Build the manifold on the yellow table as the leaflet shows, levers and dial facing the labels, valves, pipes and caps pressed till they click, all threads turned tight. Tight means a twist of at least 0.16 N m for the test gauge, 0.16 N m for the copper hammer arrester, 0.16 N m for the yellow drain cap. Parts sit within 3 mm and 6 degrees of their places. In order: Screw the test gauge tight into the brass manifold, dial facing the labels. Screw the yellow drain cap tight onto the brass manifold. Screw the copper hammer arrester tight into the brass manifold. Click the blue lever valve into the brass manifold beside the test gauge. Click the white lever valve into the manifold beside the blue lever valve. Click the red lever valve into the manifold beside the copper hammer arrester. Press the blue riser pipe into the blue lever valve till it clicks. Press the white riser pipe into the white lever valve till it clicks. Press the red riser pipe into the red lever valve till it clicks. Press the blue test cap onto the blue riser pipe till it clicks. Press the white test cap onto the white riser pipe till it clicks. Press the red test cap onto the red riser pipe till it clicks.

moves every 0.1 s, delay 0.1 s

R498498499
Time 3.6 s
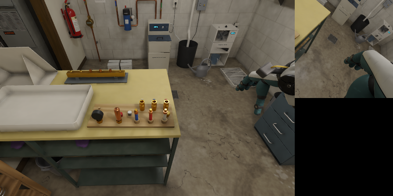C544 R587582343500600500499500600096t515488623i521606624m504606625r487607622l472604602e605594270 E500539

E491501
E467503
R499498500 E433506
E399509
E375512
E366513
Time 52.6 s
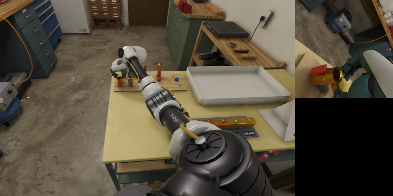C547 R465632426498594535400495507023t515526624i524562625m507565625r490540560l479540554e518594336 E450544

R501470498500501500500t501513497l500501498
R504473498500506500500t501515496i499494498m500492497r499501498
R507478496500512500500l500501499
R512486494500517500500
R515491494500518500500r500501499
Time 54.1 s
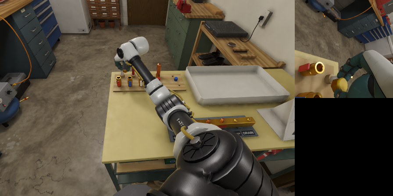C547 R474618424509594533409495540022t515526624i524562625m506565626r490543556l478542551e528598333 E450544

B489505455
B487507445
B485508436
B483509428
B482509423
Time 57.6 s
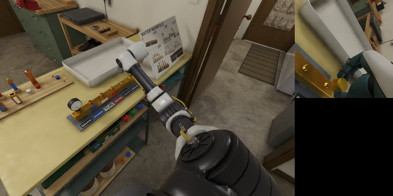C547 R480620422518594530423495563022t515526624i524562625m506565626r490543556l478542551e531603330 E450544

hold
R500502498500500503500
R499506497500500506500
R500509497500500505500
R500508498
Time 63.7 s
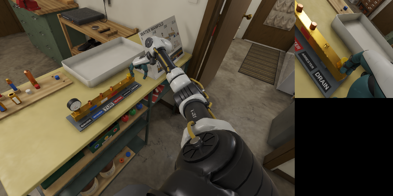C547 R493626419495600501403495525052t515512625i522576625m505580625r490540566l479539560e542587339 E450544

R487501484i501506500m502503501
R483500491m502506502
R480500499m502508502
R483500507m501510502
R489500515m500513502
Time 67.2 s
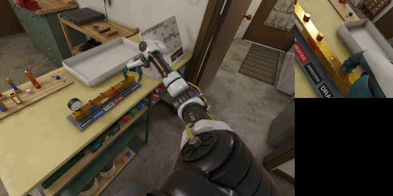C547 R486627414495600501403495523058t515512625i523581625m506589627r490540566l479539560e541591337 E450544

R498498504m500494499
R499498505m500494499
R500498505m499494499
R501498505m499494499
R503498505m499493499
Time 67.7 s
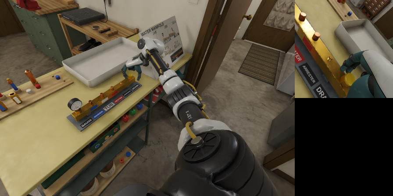C547 R485627417495600500403495523057t515512625i523581625m507586626r490540566l479539560e536590339 E450544

R504497505m499492499
R505497505
R506498504m499491499
R506498504m499490499
R505498504m499489498
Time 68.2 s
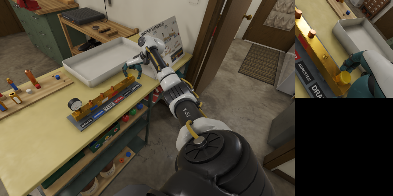C547 R485627420495600500403495523057t515512625i524583625m506585626r490540566l479539560e533587340 E450544

R503498504i500497500m499489498
R503498505i500495500m500490498
R504497505
R504498504i499493500
R505498503i498492500m501499500
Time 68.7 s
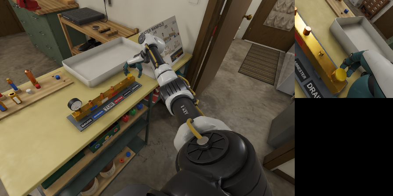C547 R486627423495600500403495523054t515512625i525586625m505575624r490540566l479539560e529584342 E450544

R506498503i498491500m501506501
R507498502i498490500m501507502
R507498501m500506501
R508498500i499490500
R509498499i499489500
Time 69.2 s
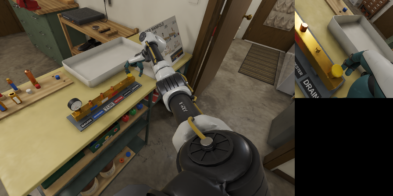C547 R487627425495600501403495523056t515512625i523584626m507580625r490540566l479539560e526580343 E450544

R509498498i500490499
R508499496
R507498494
R506498494i502499500
R506498494i502501500
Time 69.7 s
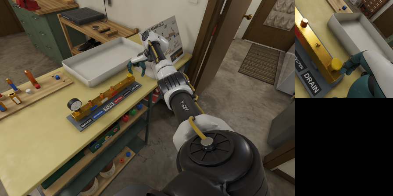C547 R491627426495600501403495524051t515512625i522574625m506581625r490540566l479539560e528580343 E450544

R505499493i502504500
R505499493i501505501
R504498492i501505501
R503498491i501505501
R502498491i501505500
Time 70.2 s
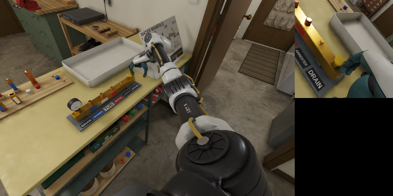C547 R493627424495600501403495524053t515512625i523577625m506581625r490540566l479539560e533583342 E450544

R501499491i501505500
R500499491i502505500
R499498491
R498498491i502506500
R497498492
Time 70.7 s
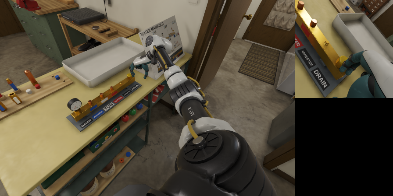C547 R494627421495600501403495524053t515512625i524579626m506581625r490540566l479539560e539586340 E450544

R497498492
R497498492i500506500
R497499492
R497499492
R497499491m502502501
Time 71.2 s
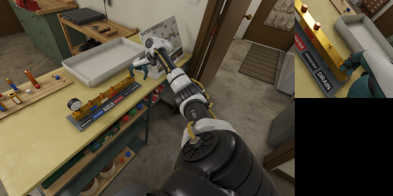C547 R494627418495600501403495524054t515512625i524582626m505580625r490540566l479539560e543588338 E450544

R496499490m502503501
R496500491i499499500m502505501
R495500492i499496500m502507501
R495500493m502508501
R494500494m502509501
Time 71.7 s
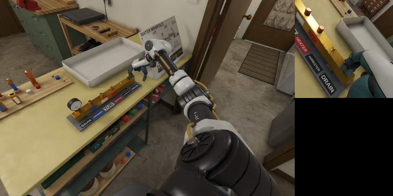C547 R492627415495600501403495524054t515512625i524584625m506577625r490540566l479539560e546589337 E450544

R493500495i500499500
R492499496m501509502
R492499497m500510502
R493499499
R493498500
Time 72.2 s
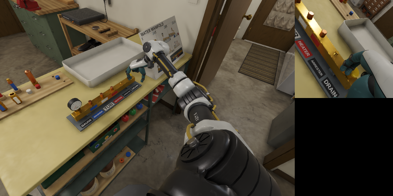C547 R490627413495600501403495523055t515512625i524582625m508581626r490540566l479539560e546590337 E450544

R493498500m498503500
R494497501m498501500
R495497502m498499499
R495497502m498497499
R496498503m498497499
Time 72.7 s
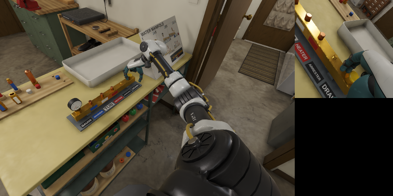C547 R487627414495600500403495523058t515512625i524582625m507587626r490540566l479539560e543591337 E450544

R497498504m499496499
R498498504
R499497505m499496500
R501498506m499496500
R501498506m499495500
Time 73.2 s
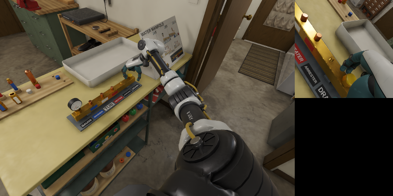C547 R485627416495600500403495523057t515512625i524582625m507585625r490540566l479539560e538590338 E450544

R502498505m498494500
R504498505m498493499
R505498504m499492499
R505498504m499491499
R506498503m500490499
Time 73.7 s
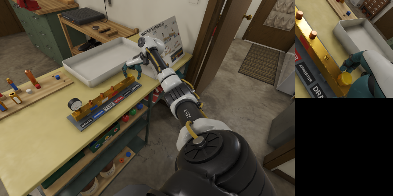C547 R485627419495600501403495523057t515512625i524582625m505586626r490540566l479539560e534588340 E450544

R505498504m500489498
R504498505m500489498
R504498505i499497500m500489498
R504498505m500491498
R504498504i499495500
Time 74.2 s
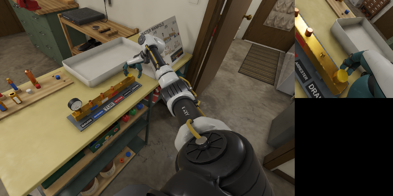C547 R486627422495600501403495523056t515512625i525585626m505580625r490540566l479539560e531585341 E450544

R504498503i499493500m501497499
R505498503i498492500m501501501
R506498503i498491500m501506502
R507498502i499490499m500507501
R508498501
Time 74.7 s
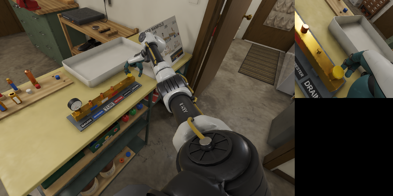C547 R487627425495600501403495523054t515512625i523585626m506576625r490540566l479539560e527581343 E450544

R508498499i500490499
R509498498
R509499496i500491499
R509499495i501491499
R507499494i501495500
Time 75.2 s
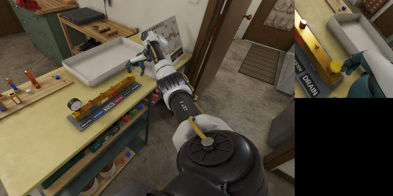C547 R490627426495600501403495524053t515512625i522579625m506581625r490540566l479539560e527580343 E450544

R506498494i502499501
R505499493i502502501
R505499493i501503501
R504499492i501504500
R504498492i501505500
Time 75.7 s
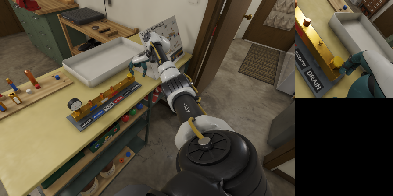C547 R493627425495600501403495524051t515512625i523575625m506581625r490540566l479539560e531582343 E450544

R503498491i501505500
R502498491i501506500
R501499491
R500499491i502506500
R499499491
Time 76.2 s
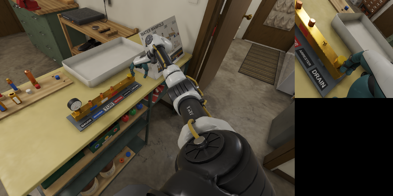C547 R494627422495600501403495524053t515512625i523578625m506581625r490540566l479539560e537585341 E450544

R498498491i502506500
R497498492
R497498492i501506500
R497498492m501501501
R497499492i500505500
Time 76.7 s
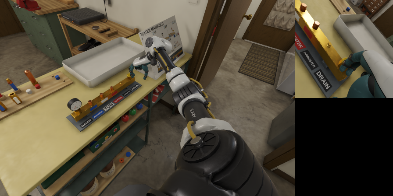C547 R494627419495600501403495524054t515512625i525581625m505580625r490540566l479539560e541587339 E450544

R497499491
R497500490m502503501
R496500491i499501501m502505501
R495500492i499497500m502506501
R495500492i499496500m502507501
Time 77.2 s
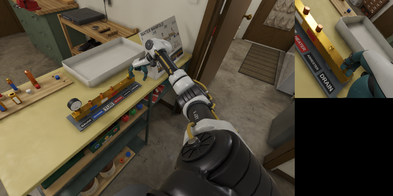C547 R493627416495600501403495524055t515512625i524586625m505577625r490540566l479539560e546588338 E450544

Rm502509501
hold
Rm501510501
hold
Rm500510501
R499500497m500511502
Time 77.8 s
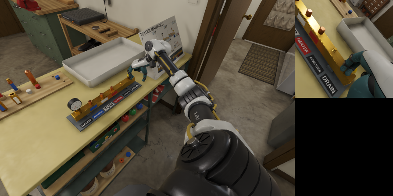C547 R492627415495600501403495523053t515512625i524582625m507579625r490540566l479539560e547589337 E450544

R501500493
R495500491
R483499491m499507500
R474497497
R472496508m499498499
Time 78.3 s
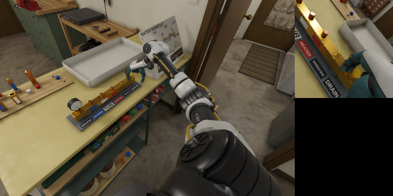C547 R489627412495600501403495523059t515512625i523582625m507589626r490540566l479539560e548590336 E450544

R477497518t500505500i500495500
R486498525m500495500
R494498520i500495500m500495500
R499498509t500504500i500495500m500495500
Ri500495500m500495500
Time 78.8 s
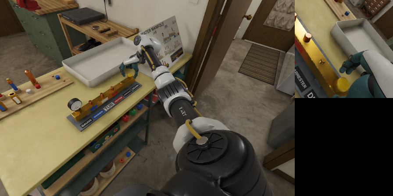C547 R481627421495600500403495523048t515516625i523576625m506583626r490540566l479539560e528586340 E450544

Rt499504500i500495500m500495500
Rt499504500i500495500m500494500
Rt500504500i500495500m500494500
Rt500505500i500495500m500494500
Rt500505500i500495500m500494500
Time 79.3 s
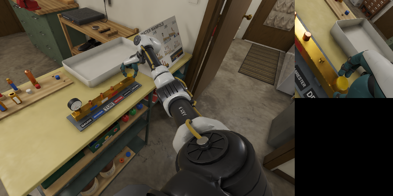C547 R481627421495600501403495523034t515522625i523568625m506574626r490540566l479539560e527586341 E450544

Rt500505500i500495500m500494500
Rt500505500i500500499m500494500
Rt500505500i500501500m500494500
Rt500506499i500495499m500497499
Rt501517494i499488497m500492496r500501498l500500498
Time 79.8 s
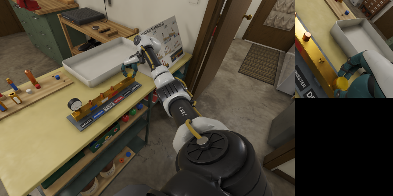C547 R481627421495600501403495523025t515527625i524567626m506568626r490540566l479539560e527586341 E450544

R500498499t502524491i498486496m500488494r500500497
Rr500500497l501500497
Rm499488496r500500497
R501497498500501500500t501527490i498486496m499486495r500500497l501501498
R501497499500507500500t502530488i497484495m499485494r500500497l500500498
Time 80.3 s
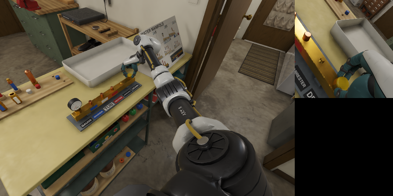C547 R481627421495600500403495523021t516529624i524564625m506567625r490540562l479539556e526586341 E450544

R501497499500513500500t502531487m500484493r500500497l500500498
R500497498501517500500l500500498
R500496499501518500500t504531487r500501498l500501498
R501496499501518500500
R501496500501518500500
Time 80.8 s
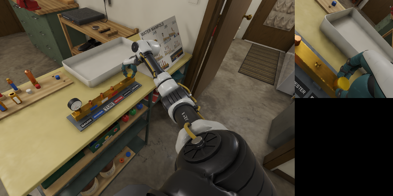C547 R481628421495600501411495546020t513530624i524563625m507567625r491541558l479540553e532592338 E450544

R501496500501518500500r499501498l500501498
R501496500501517500500
R501496500500513500500t508531487m499483493
R501496500500510500500t510531487r500502499
R502496500501507499500
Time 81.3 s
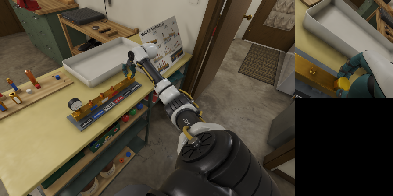C547 R480628421495600502426495567020t511530624i524562625m507568625r490542556l478541551e536597334 E450544

R502496500501507499500
R502496500500507499500
R502495500500507500500
R502495500501506500500t511531487m498482493
R500498498500499500500
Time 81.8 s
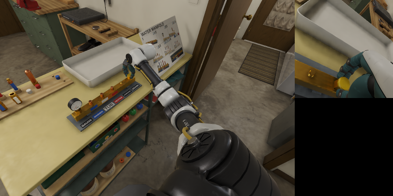C547 R480628421495600503433495574020t511530624i524562625m507568625r490543555l478541551e535599333 E450544

hold
R501498499t512532487
hold
hold
R501497499t507524491i498489496m499486495
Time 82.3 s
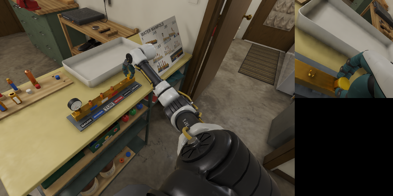C547 R480628421495600503431495572019t517531624i524561625m506567625r490543555l478541551e535599333 E450544

Rt495505498i500497499m500495498
Rt489485504i501505501m501503500
R505494499
R505486499501501499500t489484504i501506501m500504500
R503475502501502499500t491491501i500506500m500504500
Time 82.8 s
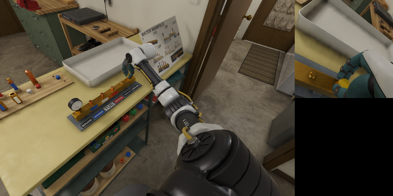C547 R480627421495600503432495573021t520531624i524563625m507570626r490543555l478541551e535599333 E450544

R500465513500506499500t496490500i500509500m500506500r500499502l501498502
R497463524500509499500t499494500i500507500m500502500r500498506l500498505
R496471532501509499500m500499500r500499504l501498505
R497483531501508499500t501500500r500498506l500500503
R500492520r500499505l500500502
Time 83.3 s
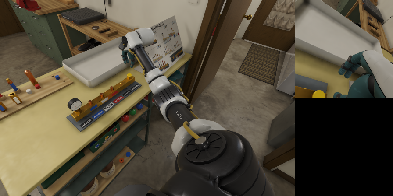C547 R480612432497600504441495580036t514521624i524572625m506573625r490541560l479539556e524590338 E450544

Rr500499505l500500502
R501498499r500500502
Rr500500501l501500502
hold
hold
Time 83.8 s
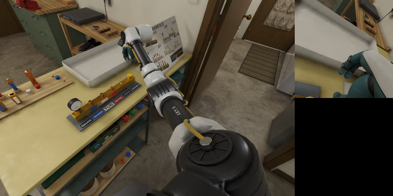C547 R479611435497600504443495582035t515522624i524572625m506572625r490540566l479539559e518586340 E450544

Rl500500501
R500499498
hold
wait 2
B500500501
B504500508
